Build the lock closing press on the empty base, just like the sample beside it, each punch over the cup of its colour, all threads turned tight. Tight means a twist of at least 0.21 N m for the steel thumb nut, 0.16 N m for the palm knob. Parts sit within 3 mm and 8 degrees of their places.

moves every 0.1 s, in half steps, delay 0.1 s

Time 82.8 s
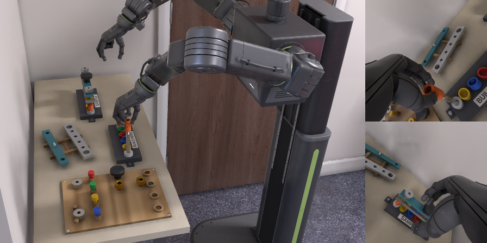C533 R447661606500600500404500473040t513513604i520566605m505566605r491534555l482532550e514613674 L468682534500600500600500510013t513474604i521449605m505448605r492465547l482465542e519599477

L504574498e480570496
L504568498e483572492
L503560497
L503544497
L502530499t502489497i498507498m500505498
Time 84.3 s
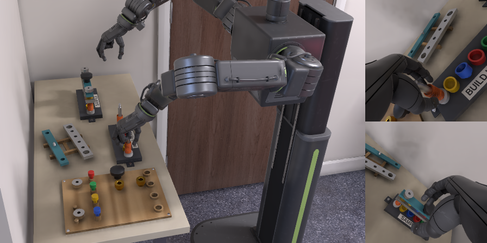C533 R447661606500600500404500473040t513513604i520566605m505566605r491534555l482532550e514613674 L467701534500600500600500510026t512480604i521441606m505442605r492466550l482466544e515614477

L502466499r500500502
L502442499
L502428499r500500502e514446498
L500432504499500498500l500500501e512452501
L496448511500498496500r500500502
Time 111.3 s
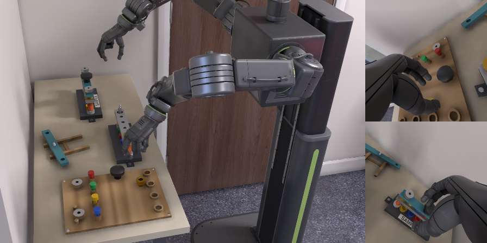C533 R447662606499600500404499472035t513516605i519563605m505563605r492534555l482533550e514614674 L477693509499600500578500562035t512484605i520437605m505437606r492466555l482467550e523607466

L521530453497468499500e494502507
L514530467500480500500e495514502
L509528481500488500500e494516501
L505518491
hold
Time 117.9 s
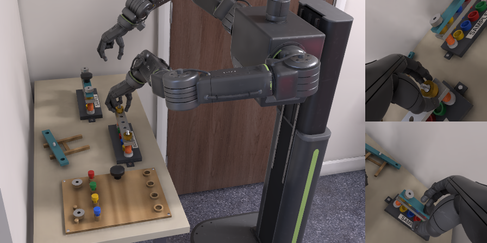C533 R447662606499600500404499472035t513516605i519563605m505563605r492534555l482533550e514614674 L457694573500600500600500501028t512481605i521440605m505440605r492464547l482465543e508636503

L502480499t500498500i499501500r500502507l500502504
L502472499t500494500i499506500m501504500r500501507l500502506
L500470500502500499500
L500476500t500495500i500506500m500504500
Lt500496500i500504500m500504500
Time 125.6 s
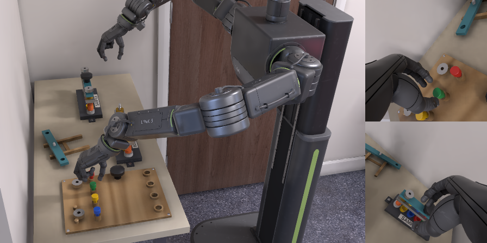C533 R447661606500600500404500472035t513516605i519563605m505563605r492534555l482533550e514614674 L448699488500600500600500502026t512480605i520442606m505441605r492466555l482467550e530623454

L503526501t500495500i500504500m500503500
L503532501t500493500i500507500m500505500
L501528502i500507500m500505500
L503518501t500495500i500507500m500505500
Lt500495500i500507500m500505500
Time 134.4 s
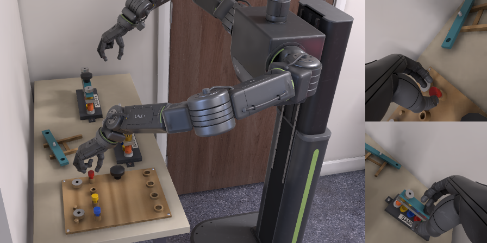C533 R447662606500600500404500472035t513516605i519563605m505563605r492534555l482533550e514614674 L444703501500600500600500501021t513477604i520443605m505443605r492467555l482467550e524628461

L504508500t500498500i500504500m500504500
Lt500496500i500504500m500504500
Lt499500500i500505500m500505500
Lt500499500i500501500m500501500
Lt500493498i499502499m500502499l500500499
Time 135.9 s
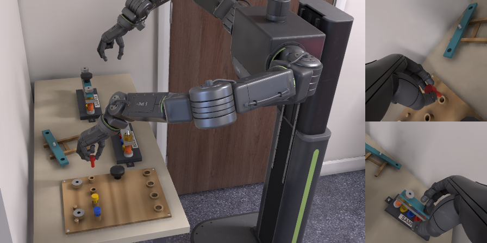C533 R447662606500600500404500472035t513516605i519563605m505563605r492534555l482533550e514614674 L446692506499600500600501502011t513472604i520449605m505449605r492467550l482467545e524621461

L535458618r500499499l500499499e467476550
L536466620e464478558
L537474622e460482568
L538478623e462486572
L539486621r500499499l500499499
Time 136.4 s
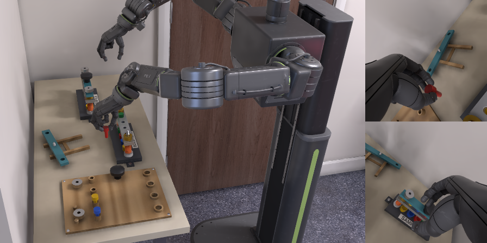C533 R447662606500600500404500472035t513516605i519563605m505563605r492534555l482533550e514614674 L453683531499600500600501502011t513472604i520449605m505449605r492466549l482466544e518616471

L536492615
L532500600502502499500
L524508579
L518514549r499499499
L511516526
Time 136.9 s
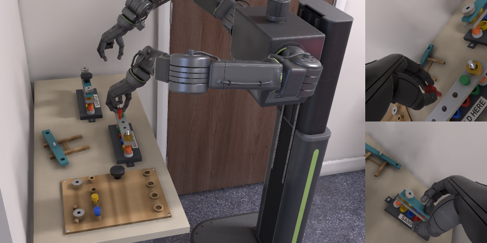C533 R447662606500600500404500472035t513516605i519563605m505563605r492534555l482533550e514614674 L460682554500600500600500501011t513472604i520449605m505449605r492465548l482465543e511616486

L506512508
hold
hold
hold
hold
L502504499
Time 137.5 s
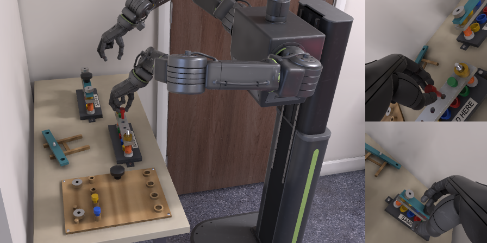C533 R447662606500600500404500472035t513516605i519563605m505563605r492534555l482533550e514614674 L461685558500600500600500501011t513472604i520449605m505449605r491464547l482465543e510618489

L502508499e498502505
L504512498e497504508
L504510498
L504510498500498500500
L504510498
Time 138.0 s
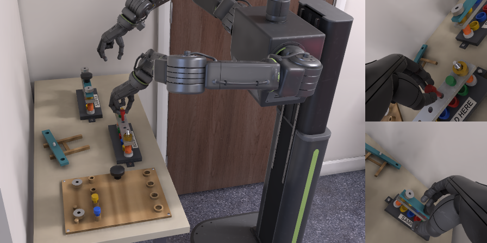C533 R447662606500600500404500472035t513516605i519563605m505563605r492534555l482533550e514614674 L461687558500600500600500501011t513472604i520449605m505449605r491464547l482465543e510618489

L502512499
L502512499
L502512499
L504512498
L504512498
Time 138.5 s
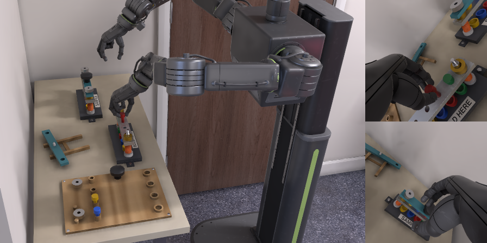C533 R447662606500600500404500472035t513516605i519563605m505563605r492534555l482533550e514614674 L461689558500600500600500502011t513472604i520449605m505449605r491464547l482465543e510620490

L504512498
L502510499
L502510499
L502510499
L504512498t500487496r500499500
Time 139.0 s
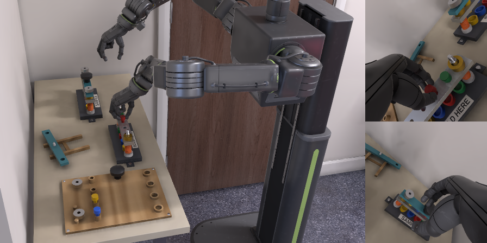C533 R447662606500600500404500472035t513516605i519563605m505563605r492534555l482533550e514614674 L461692558500600500600500502011t513472604i520449605m505449605r491464547l482465543e509622490

L504512498
L504512498
hold
hold
hold
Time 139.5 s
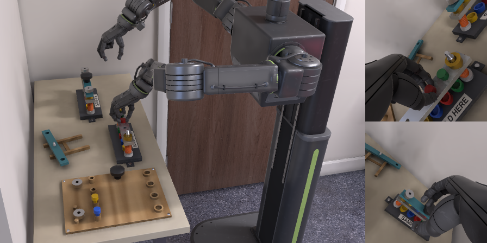C533 R447661606500600500404500472035t513516605i519563605m505563605r492534555l482533550e514614674 L461694558500600500600500502011t513472604i520449605m505449605r491464547l482465543e509624490

L501500497t500493498i499503499m500503499
L501498497t500501500i500501500m500501500
Li500499500m500499500
L502496499t500501500i500498500m500498500
L504486498t500501500i500497500m500497500
L504470494t500499500i500500499m500500499e502480495
L502456471t500505500i500495500m500495500r500500501l500500501e509464476
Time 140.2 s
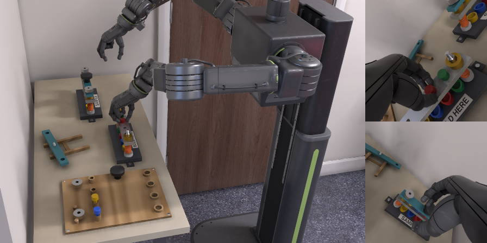C533 R447662606500600500404500472035t513516605i519563605m505563605r492534555l482533550e514614674 L461694558500600500600500502015t513475604i520447605m505446605r491464547l482465543e509623490

L498450442r500502503l500501503
L497456405r500503504
L494466380r500501504l501502504
L496478364t500501500r500500503l500500503e553482397
L494486360r500500503l500500501e556486405
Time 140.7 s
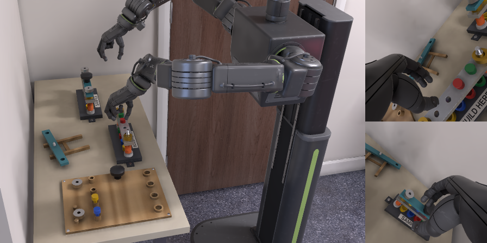C533 R447662606500600500404500472035t513516605i519563605m505563605r492534555l482533550e514614674 L460685544500600500600500502025t513479604i520442605m505441605r491466551l482466546e514617478

L496492359l500500501e562488409
L496498359r500500502l500500501e564494417
L495502357r500500502
L495506357l501500501
L493510358
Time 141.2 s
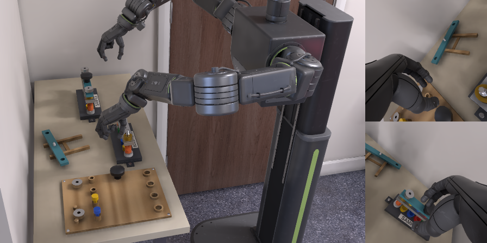C533 R447662606500600500404500472035t513516605i519563605m505563605r492534555l482533550e514614674 L458684515500600501600500501025t513480604i520442605m505441605r491466555l481466548e527614458

L493514358e560510447
L494518360l500501501e555508456
L495522362e549512463
L494528365e540514471
L496538373
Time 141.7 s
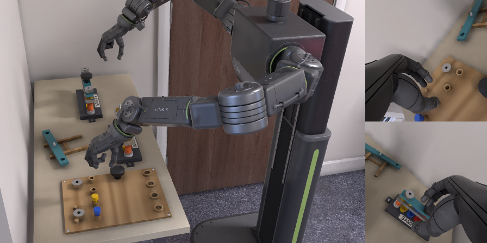C533 R447661606500600500404500472035t513516605i519563605m505563605r492534555l482533550e514614674 L456687485500600501600500501025t513480604i520442605m505441605r491466556l482467550e540617447

L497546396
L499552424
L501548458
L501538482
L503522497
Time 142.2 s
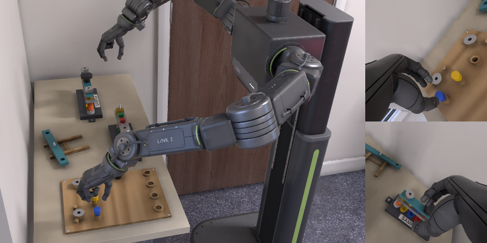C533 R447661606500600500404500472035t513516605i519563605m505563605r492534555l482533550e514614674 L455697464500600501600500501025t513480604i520442605m505441605r491466556l482467550e544622443

hold
L503502501
hold
hold
L501512502
L501524502498500501500t500497500i500502500m500503500
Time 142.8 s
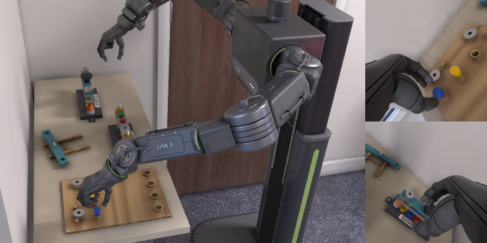C533 R447661606500600500404500472035t513516605i519563605m505563605r492534555l482533550e514614674 L455700463500600500600500502025t513480604i520442605m505441605r491466556l482467550e544624444

L503530501t500495500i500504500m500505500
L503526501t500495500i500504500m500505500
L503516501t500496500i500505500m500505500
L503508501t500496500i500505500m500505500
Lt500496500i500505500m500505500
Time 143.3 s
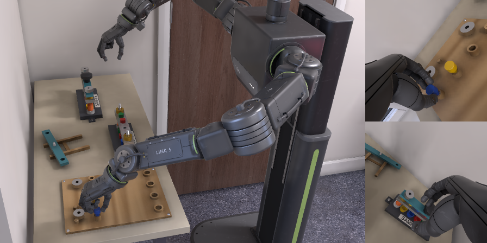C533 R447661606500600500404500472035t513516605i519563605m505563605r492534555l482533550e514614674 L455705463500600500600500502015t513475605i520446605m505447605r491466556l482467550e542626444

Lt500499500i500501500m500501500
Lt501493498i499502499m500502499r500500499
L502498499t501487495i499505498m500504497r500500497l501500498
L502486499t501484495i499507498m499506497
Re497498497 L502470499t501486495m499507497e502480499
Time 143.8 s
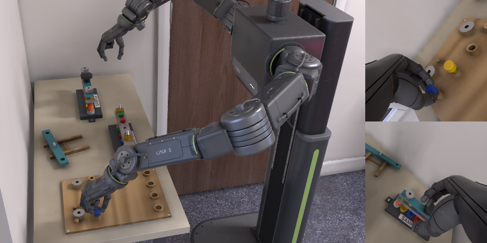C533 R447661606500600500404500472035t513516605i519563605m505563605r492534555l482533550e514614674 L455705464500600500600500502012t513473604i520448605m505449605r491466555l482467549e542627444

L503446501i498508497m500508497r500500498l501500498e507466497
L503430507r500500498
L506424532r500500498l500500498
L508428562
L510440596t501486495r500500498l500500498
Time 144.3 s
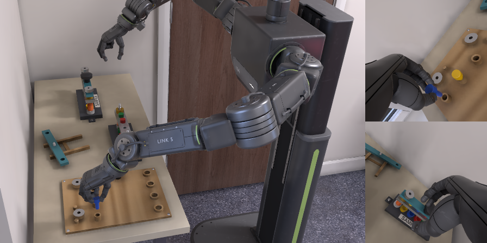C533 R447661606500600500404500472035t513516605i519563605m505563605r492534555l482533550e514614674 L455695465500600500600500502011t513473604i520449605m506450605r492466551l483467546e544621443

L511452618e470474522
L513464632e462476528
L513470637r500499498l500499499e451480537
L514476638e443486545
L516480638e441486550
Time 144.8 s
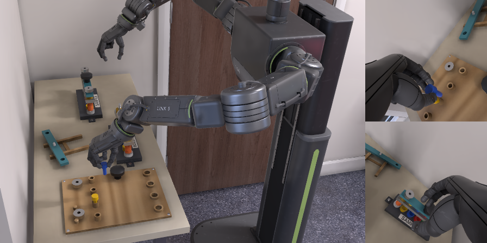C533 R447661606500600500404500472035t513516605i519563605m505563605r492534555l482533550e514614674 L457685489499600499600501502011t513473604i520449605m506450605r492466549l482467544e539615448

L516482638e437490559
L516486638e435490566
L514490638e431496577
L514494638e434498582
L515498636e436502588
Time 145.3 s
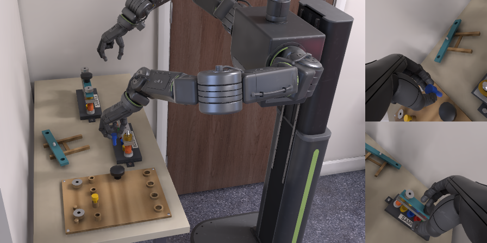C533 R447662606500600500404500472035t513516605i519563605m505563605r492534555l482533550e514614674 L460681518500600499600500502011t513473604i520449605m506450605r492466548l482466544e526612460

L515502631e442508590
L514506614e452510583
L511510594e462514572
L509516559e476514548
L506516532
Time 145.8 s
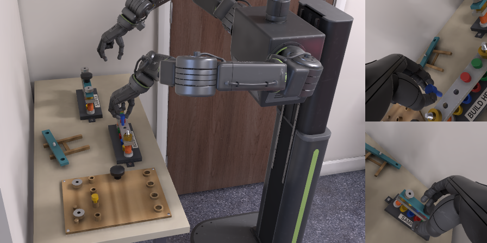C533 R447662606500600500404500472035t513516605i519563605m505563605r492534555l482533550e514614674 L463682545500600499600500502011t513473604i520449605m506450605r492466548l482466544e514613479

L505512511
L503506501
hold
hold
hold
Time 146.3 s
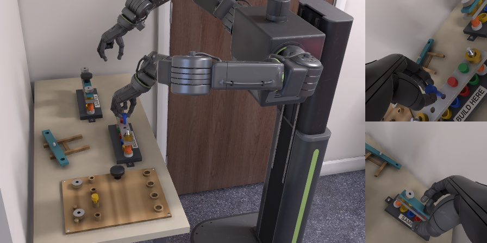C533 R447662606500600500404500472035t513516605i519563605m505563605r492534555l482533550e514614674 L463685549500600499600500502011t513473604i520449605m506450605r492466548l482466544e513615482

L502502499
L504506498
L503508497
L503510497
L503510497
L503512497
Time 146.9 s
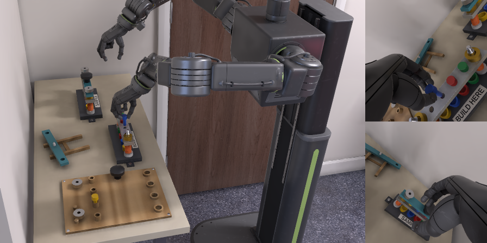C533 R447662606500600500404500472035t513516605i519563605m505563605r492534555l482533550e514614674 L464686549500600499600500502011t513473604i520449605m506450605r492466548l482466544e512616482

L502512499
L502512499
L502512499
L504512498
L504512498
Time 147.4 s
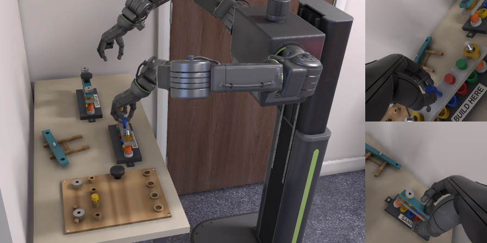C533 R447662606500600500404500472035t513516605i519563605m505563605r492534555l482533550e514614674 L463689549500600499600500502011t513473604i520449605m506450605r492466548l482466544e512618482

L502510499
L502510499
L502510499
L502512499
L502512499
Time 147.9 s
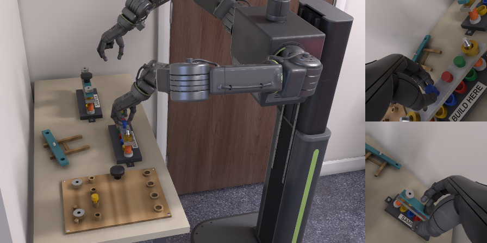C533 R447662606500600500404500472035t513516605i519563605m505563605r492534555l482533550e514614674 L463692549500600499600500502011t513473604i520449605m506450605r492466548l482466544e512620483

L504512498
L504512498
L502510499
hold
hold
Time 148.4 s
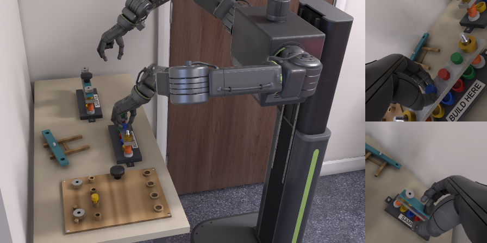C533 R447662606500600500404500472035t513516605i519563605m505563605r492534555l482533550e514614674 L463694549500600500600500502011t513473604i520449605m506450605r492466548l482466544e512622483

hold
L504500498t501493498i500504499m499504499
L504498498t501500500i500500501m500501500
Lt500501500i500499500m500499500
L502496499t500501500i499498500m501498500
L502486499t500501500i500497500m500497500
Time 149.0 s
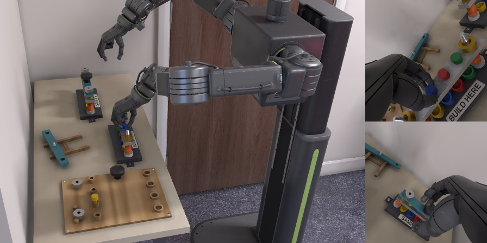C533 R447662606500600500404500472035t513516605i519563605m505563605r492534555l482533550e514614674 L463694549500600500600500502014t513475604i520448605m505449605r492466548l482466544e512622483

L501470497t500499500i500501500m500501500e503478497
L501454487t500504500i500496500m500494500r500500501l500500501e508466488
L498446472r500501502e515462474
L495450439t500504500i500495500r500501505l500501504e526464451
L489460406502498499500l500500503
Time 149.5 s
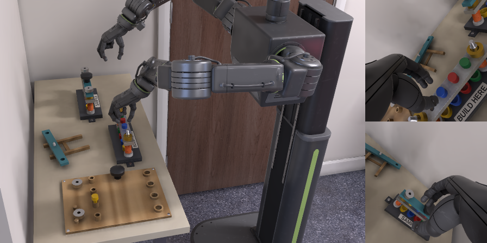C533 R447662606500600500404500472035t513516605i519563605m505563605r492534555l482533550e514614674 L463687547500600500600500502023t513478604i519443605m506443605r492466550l482466545e513617481

L484476380502496499500t500501500l500500502
L484488371500494500500r500500502l500500501
L482498368l500500501e551498427
L483504369500494500500r500500502l500500501e551500433
L483512369l501500502e553504437
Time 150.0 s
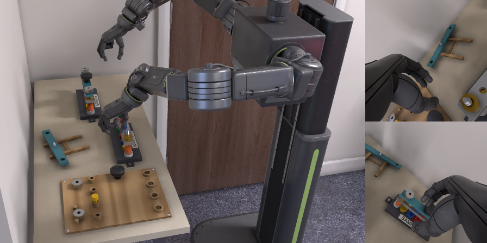C533 R447661606500600500404500472035t513516605i519563605m505563605r492534555l482533550e514614674 L459683521500600500600500504025t513479604i520441605m506442605r492467554l482467548e522614465

L483516369500494500500e548512446
L482524368e546516451
L483528369498494501500e539516460
L485536373
L484542382500494500500
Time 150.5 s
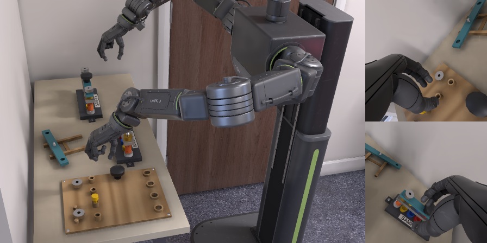C533 R447661606500600500404500472035t513516605i519563605m505563605r492534555l482533550e514614674 L454688494500600500600500508025t513479604i520441605m506442605r492467555l482467550e533616452

L489548402
L491550425
L497546453
L498536477
L501520493
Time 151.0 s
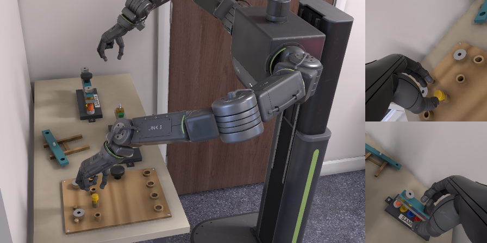C533 R447661606500600500404500472035t513516605i519563605m505563605r492534555l482533550e514614674 L451698476500600501600499510025t513479604i520441605m506442605r492467555l482467550e537622448

hold
hold
hold
L503512501
L503524503498498501500t500498500i500503500m500503500
L503530503t500495500i500506500m500505500
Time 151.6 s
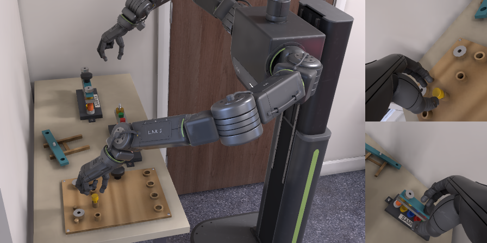C533 R447661606500600500404500472035t513516605i519563605m505563605r492534555l482533550e514614674 L451700476500600500599500510025t513479604i520441605m506442605r492467555l482467550e537624449

L503526501m500505500
L502516499t500496500i500506500m500505500
Lt500496500i500506500m500505500
Lt500498500i500506500m500505500
Lt500497499i500502499m499501499
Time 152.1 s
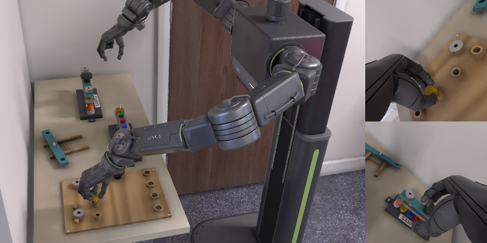C533 R447661606500600500404500472035t513516605i519563605m505563605r492534555l482533550e514614674 L451705476500600500599500511014t513475605i520449606m506448606r492467555l482467550e536627449

Lt501491497i499504498m499503498r500499499l500500499
L503498501t502485495i499506497m499505497r500500497l500500498
L503486501t502485495i499507497m500506497e498488501
L503472501i498508497m500507497l500500498e500480500
L503458503t501487496r500500498l501500498e504472498
